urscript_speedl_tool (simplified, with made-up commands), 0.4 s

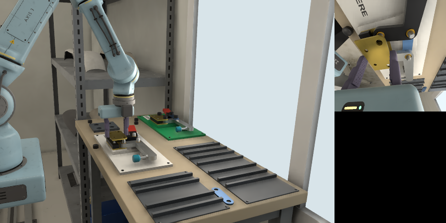R -130 298 932, 0 100 1, 92 0 40, 48. Base. Camera 352, 1 24 97, 100 -3 0

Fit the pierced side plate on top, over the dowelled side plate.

speedl(in_tool([0.006, 0.001, 0.023, 0.00, 0.00, 0.00]), a=5)
rq_move(119)
set_base([0.000, 0.000, 0.000])
